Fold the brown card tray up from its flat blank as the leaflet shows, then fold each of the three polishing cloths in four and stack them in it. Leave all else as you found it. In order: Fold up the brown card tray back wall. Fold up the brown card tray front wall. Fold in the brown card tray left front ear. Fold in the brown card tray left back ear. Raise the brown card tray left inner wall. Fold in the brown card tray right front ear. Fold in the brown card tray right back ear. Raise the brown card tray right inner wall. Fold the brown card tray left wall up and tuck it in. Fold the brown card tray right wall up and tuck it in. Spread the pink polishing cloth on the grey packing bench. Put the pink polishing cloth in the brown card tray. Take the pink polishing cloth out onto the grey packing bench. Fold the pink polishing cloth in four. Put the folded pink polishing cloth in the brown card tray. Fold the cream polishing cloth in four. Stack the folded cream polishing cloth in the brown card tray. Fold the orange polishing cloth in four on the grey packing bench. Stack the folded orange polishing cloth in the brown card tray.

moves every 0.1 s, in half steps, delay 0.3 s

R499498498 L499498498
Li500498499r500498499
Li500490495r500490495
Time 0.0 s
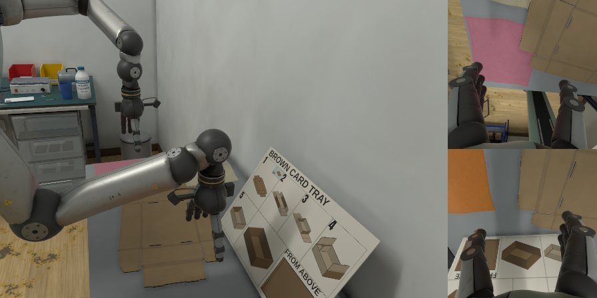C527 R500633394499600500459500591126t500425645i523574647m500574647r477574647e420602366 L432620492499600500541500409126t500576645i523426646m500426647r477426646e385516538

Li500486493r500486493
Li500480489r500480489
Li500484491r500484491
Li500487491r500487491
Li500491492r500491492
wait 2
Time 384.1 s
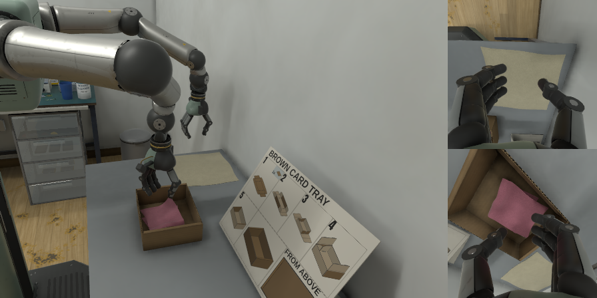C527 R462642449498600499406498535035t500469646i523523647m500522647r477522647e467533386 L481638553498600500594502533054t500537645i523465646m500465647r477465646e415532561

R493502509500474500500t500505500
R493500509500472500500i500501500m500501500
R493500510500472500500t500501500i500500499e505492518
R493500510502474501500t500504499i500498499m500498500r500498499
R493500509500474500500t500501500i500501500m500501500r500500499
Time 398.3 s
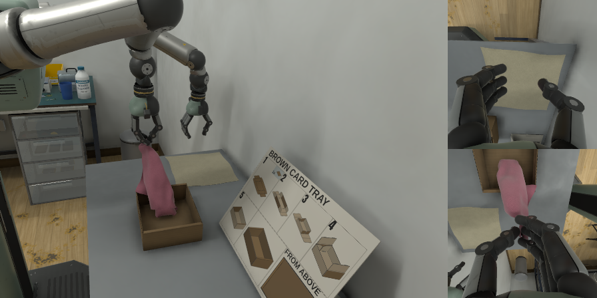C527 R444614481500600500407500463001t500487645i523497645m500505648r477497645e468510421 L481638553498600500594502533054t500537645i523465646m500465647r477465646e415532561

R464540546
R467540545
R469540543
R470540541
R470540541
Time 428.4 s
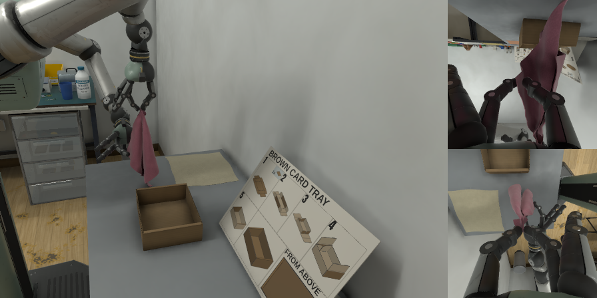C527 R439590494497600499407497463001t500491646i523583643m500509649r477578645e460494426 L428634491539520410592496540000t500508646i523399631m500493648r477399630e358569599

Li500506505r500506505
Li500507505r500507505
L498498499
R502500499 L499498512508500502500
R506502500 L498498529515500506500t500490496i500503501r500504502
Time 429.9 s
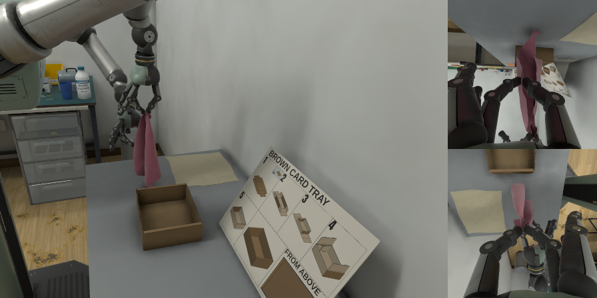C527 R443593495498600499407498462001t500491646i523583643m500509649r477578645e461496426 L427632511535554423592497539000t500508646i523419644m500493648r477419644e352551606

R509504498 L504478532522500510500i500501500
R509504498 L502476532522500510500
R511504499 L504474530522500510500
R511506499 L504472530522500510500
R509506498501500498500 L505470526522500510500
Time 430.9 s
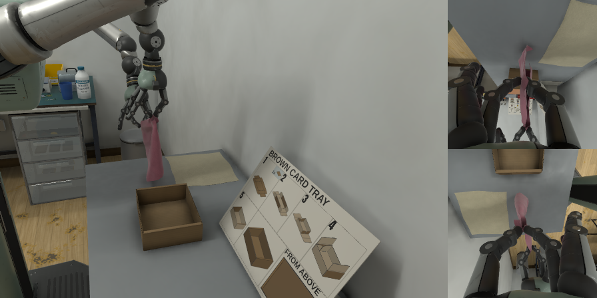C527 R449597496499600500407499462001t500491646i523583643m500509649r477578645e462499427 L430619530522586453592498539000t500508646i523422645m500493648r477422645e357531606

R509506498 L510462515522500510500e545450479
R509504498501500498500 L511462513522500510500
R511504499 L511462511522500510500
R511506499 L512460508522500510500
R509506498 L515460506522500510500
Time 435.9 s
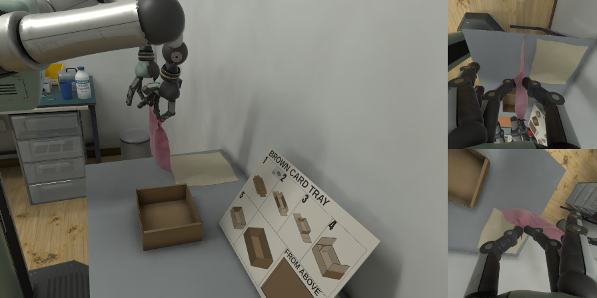C527 R455600497477595520428470562000t500492646i523583643m500510649r477578645e469516410 L436600538506599488593499538000t500508646i523422645m500493648r477422645e378508593

R496498499500532500500
R496498499500532500500
R497498497500532500500
R499498498500532500500
R497498497500532500500
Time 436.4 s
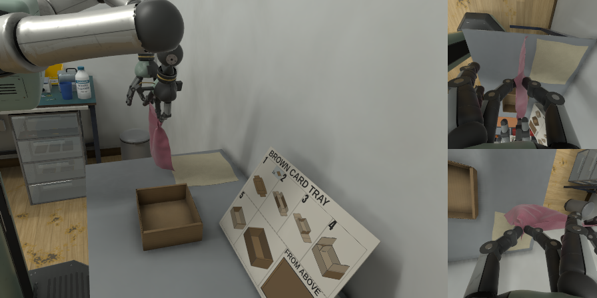C527 R455600498485595527453469583000t500492646i523583643m500510649r477578645e470518405 L436600538506599488593499538000t500508646i523422645m500493648r477422645e378508593

R497498497500534500500e499500496
R496500499501534498500
R498498499501532498500
R496498499500532500500
R499498498502532501500
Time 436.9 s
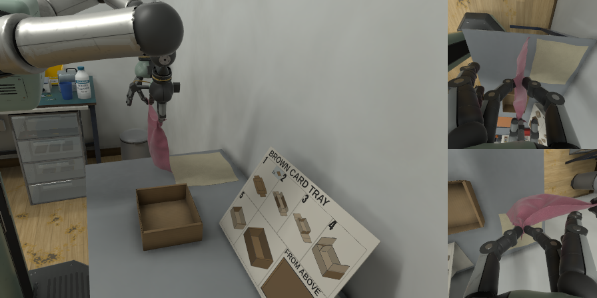C527 R454600497494595530480469593000t500492646i523583643m500510649r477578645e470519404 L436600538506599488593499538000t500508646i523422645m500493648r477422645e378508593

R496500499502532501500
R496498499500532500500
R496498499500534500500
R496498499500534500500e500492516
R496500499500530500500
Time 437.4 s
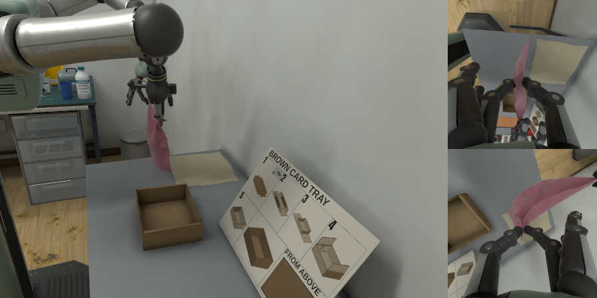C527 R455600497503595531509469595000t500492646i523583643m500510649r477578645e470520404 L436600538506599488593499538000t500508646i523422645m500493648r477422645e378508593

R498498499501518498500
hold
R499498498 L499498498
hold
hold
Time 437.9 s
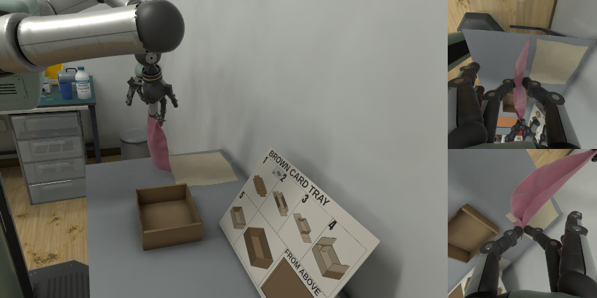C527 R454600498509595530526468591000t500492646i523583643m500510649r477578645e470518407 L436600538506599488593499538000t500508646i523422645m500493648r477422645e378508593

hold
hold
hold
hold
hold
hold
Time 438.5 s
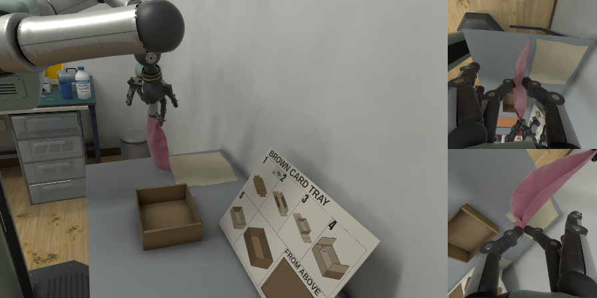C527 R454600497509595530526469591000t500492646i523583643m500510649r477578645e470518407 L436600538506599488593499538000t500508646i523422645m500493648r477422645e378508593

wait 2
R496500499
R493508494 L494506498
R490518491 L492514500
R489522489 L491518502
R489522489 L491516502
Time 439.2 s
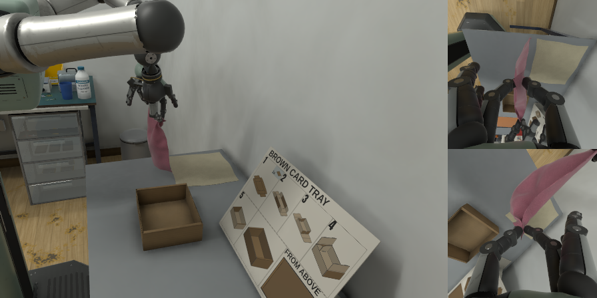C527 R454601497509595530526469591000t500492646i523583643m500510649r477578645e470519407 L436600538506599488593499538000t500508646i523422645m500493648r477422645e378508593

R489524487 L489516501
R489522489 L488516499
R482524489499500502500 L483520495
R477526487 L477524492
R475528487 L476528489e501510502
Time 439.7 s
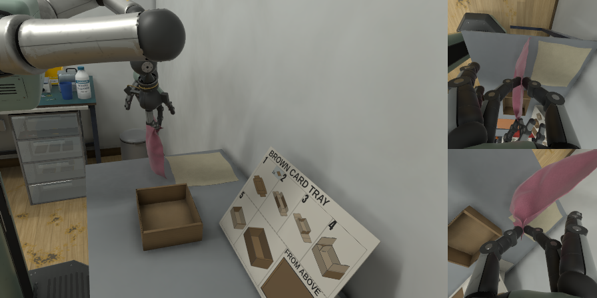C527 R451608494509595530526469591000t500492646i523583643m500510649r477578645e470523406 L434606538506599488593499538000t500508646i523422645m500493648r477422645e378511594

R476526489 L476526489
R475526487e500508508 L474526489
R473526486e501512511 L471526486
R471524486e501520511 L471526486
R471524486e502522509 L473524486
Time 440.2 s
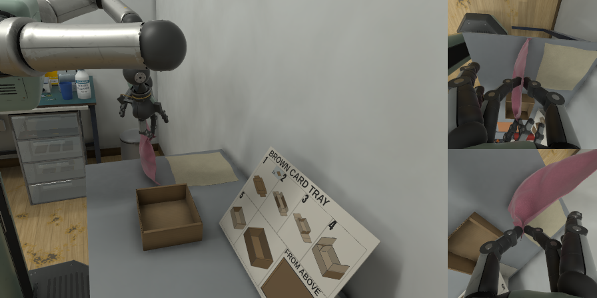C527 R445615491508595530526469591000t500492646i523583643m500510649r477578645e471527407 L428613536506599488593499538000t500508646i523422645m500493648r477422645e378515595

R471528486e501520511 L470526488
R471524486 L472524488
R473526486 L473526486
R473524486 L473526486
R473526486 L471526486
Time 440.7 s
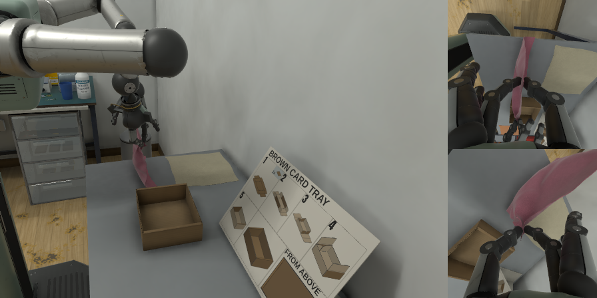C527 R438622488508595530526469591000t500492646i523583643m500510649r477578645e472532409 L421620533506599488593499538000t500508646i523422645m500493648r477422645e378519596

R473526486 L472524488
R473526486 L472526488
R473526486 L472526488
R477524487 L477522487
R480518490 L480518488498500499500
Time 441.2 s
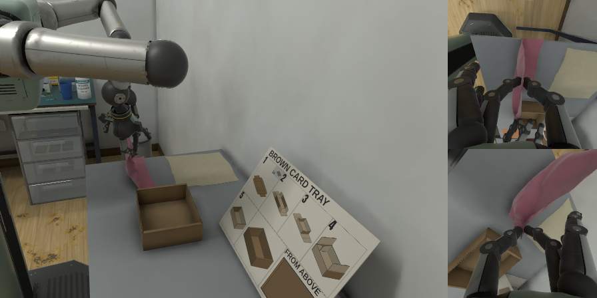C527 R431629485508595530526469591000t500492646i523583643m500510649r477578645e472538411 L414628529506599488593499538000t500508646i523422645m500493648r477422645e379524597

R480516490 L480516490
R480516490 L479516492
R480518490 L482518491
R482516491 L484516491
R489508495 L489508495
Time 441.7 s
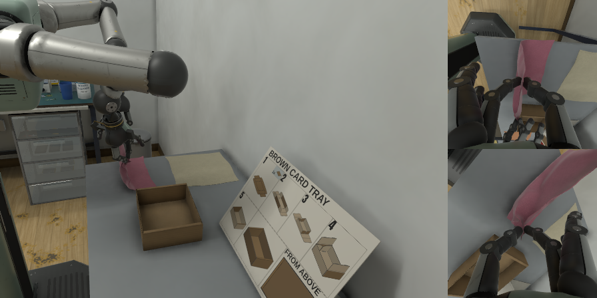C527 R426635482508595530526469591000t500492646i523583643m500510649r477578645e471544414 L408633527506599487593499538000t500508646i523422645m500493648r477422645e379529597

R495502496
hold
hold
hold
R501512504498504499500 L503512505501498504500e507502496
R503526511496506501500 L506526510500496508500e510510494
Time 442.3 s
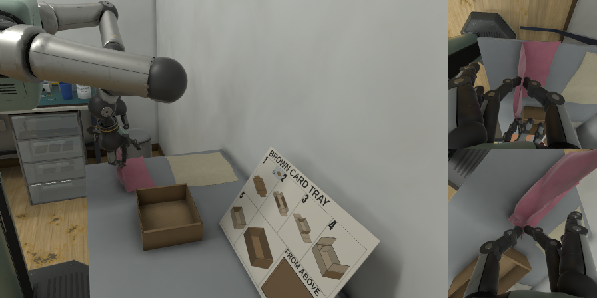C527 R423638481508595530526469591000t500492646i523583643m500510649r477578645e471546415 L406636526506599487593499538000t500508646i523422645m500493648r477422645e380531597

R504532516496506501500 L507532512500496508500e504516499
R506530516496504501500 L508530515500496508500e507516496
R508526517496502501500e498510516 L511526513500498508500
R512520516e498504508 L515522514500500508500
R515518514498500501500 L517520515498500508500
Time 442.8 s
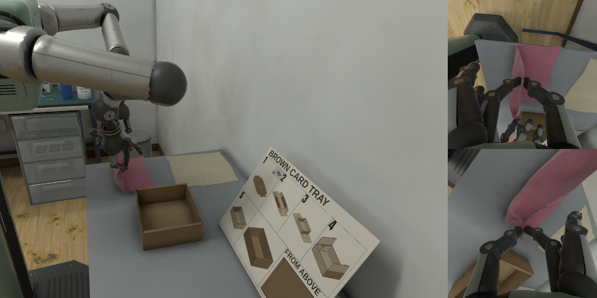C527 R425644485509596526530472591000t500492646i523583643m500510649r477578645e470550419 L408642529500599487591505541000t500508646i523422645m500493648r477422645e381533596

R515518513 L517520513498500506500
R515518514498500501500 L517520515500500506500
R515518514 L519520516500500508500
R515516513498500501500 L519518514499500510500
R518516511496500501500 L520518512499502510500
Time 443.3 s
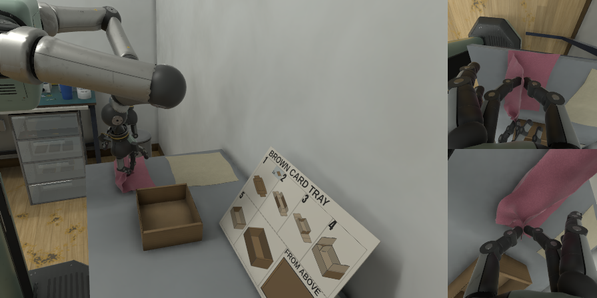C527 R429650489508597524530475592000t500492646i523583643m500510649r477578645e470552421 L412648533493599486591512541000t500508646i523422645m500493648r477422645e384536595

R518516511496500501500 L520518512499502510500
R515516513496500501500 L519518514501500511500
R515516513496500501500 L519518514501500511500
R516516511496500501500 L518518511499500512500
R514514508496500501500 L516518511499502512500
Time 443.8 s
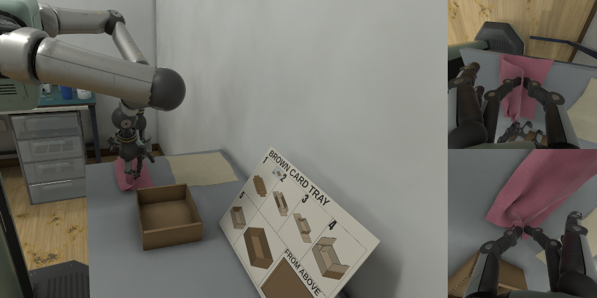C527 R433655492506598520530479593000t500492646i523583643m500510649r477578645e469554423 L417654537483598486589521540000t500508646i523422645m500493648r477422645e389539591

R512514508 L516518509499502510500
R512514508496500501500 L514516508499502510500
R511514505 L514516508501500511500
R510512507496502501500 L514516508501500511500
R511512505496500501500 L513516506499502510500
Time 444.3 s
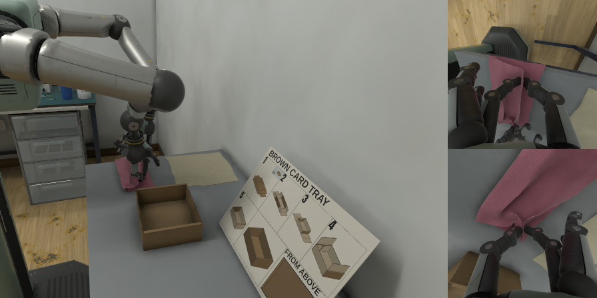C527 R438659495505599516531483594000t500492646i523583643m500510649r477578645e468556426 L422659540472595485587531538000t500508646i523422645m500493648r477422645e396542585

R507508504 L508508502
L502502501499500502500
hold
hold
hold
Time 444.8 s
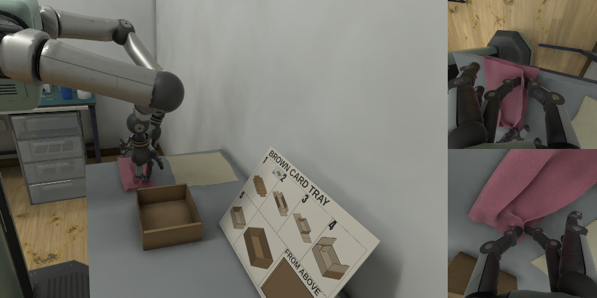C527 R440662497505599513531486594000t500492646i523583643m500510649r477578645e468557429 L425662542465593485585538538000t500508646i523422645m500493648r477422645e401545580

hold
hold
R497478497e504484499 L491476495502500494500
R493456494502500499500e508472492 L486456492503500488500
R493446496504500499500e510466486 L482446491504500485500
R489448495504500499500e510468486 L480450490504498487500
